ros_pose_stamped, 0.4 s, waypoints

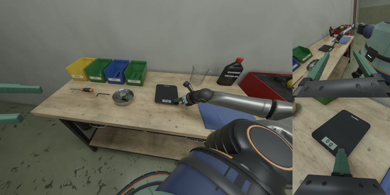R 364 -488 33, 66 -10 -74, -17 -99 -1, 0. L 382 76 351, -29 -91 -28, -95 31 0, 80. Camera 106 -49 504, 58 -43 -69, -59 -80 0
right_pose: {position: {x: 0.3637, y: -0.4885, z: 0.0329}, orientation: {x: 0.930, y: -0.079, z: 0.358, w: 0.026}}
right_gripper: {position: 0.0000}
left_pose: {position: {x: 0.3815, y: 0.0758, z: 0.3512}, orientation: {x: 0.472, y: -0.647, z: 0.353, w: 0.485}}
left_gripper: {position: 0.0800}

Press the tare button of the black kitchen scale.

right_pose: {position: {x: 0.3532, y: -0.4872, z: 0.0819}, orientation: {x: 0.932, y: -0.079, z: 0.353, w: 0.027}}
right_gripper: {position: 0.0400}
left_pose: {position: {x: 0.3819, y: 0.0752, z: 0.3511}, orientation: {x: 0.472, y: -0.647, z: 0.352, w: 0.485}}
